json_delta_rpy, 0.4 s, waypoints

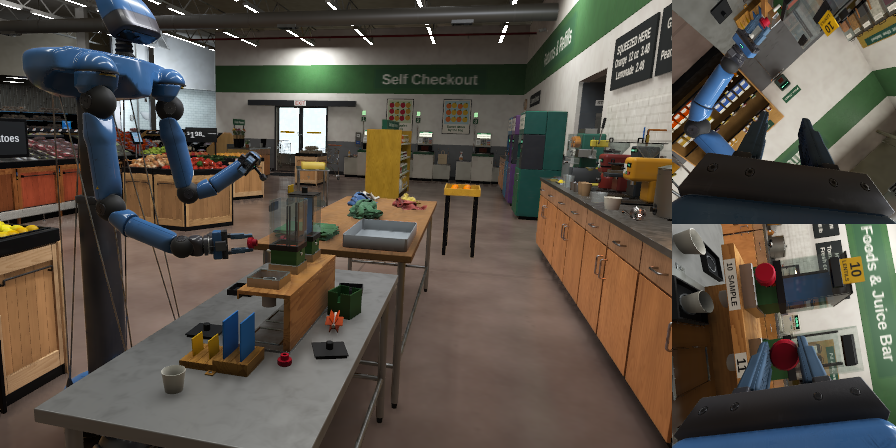R 608 -153 255, 89 45 5, -7 3 100, 37. L 435 190 489, 27 -96 -8, 61 11 79, 43. Base. Camera 1318 -1727 634, -24 95 -18, 97 25 3

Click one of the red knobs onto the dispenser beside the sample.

{"right": {"position": {"x": 23.0, "y": -18.0, "z": -18.5}, "rotation": {"roll": 1.3, "pitch": 4.0, "yaw": -5.8}, "grip": 0.29}, "left": {"position": {"x": 0.3, "y": 0.0, "z": -0.1}}, "base": {"forward": -0.1, "left": 0.1, "turn_left": 0.0}}
